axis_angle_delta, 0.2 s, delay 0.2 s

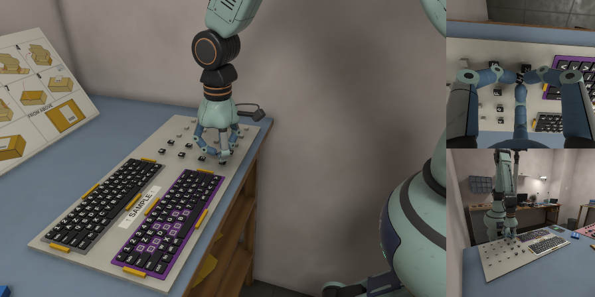R 416 -76 31, 0 0 -100, 44 90 0, 13, tips 0 -15 133, 12 6 133, -13 7 133. Base. Camera 180 513 435, 31 -80 -52, -94 -35 -2

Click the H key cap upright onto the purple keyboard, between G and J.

position: 1.3 11.4 0.0; rotation: 0.02 0.00 -1.00 36.7; gripper: 0.0; thumb: 0.0 0.3 -0.2; index: -0.6 -0.3 -0.4; middle: 0.6 -0.4 -0.4
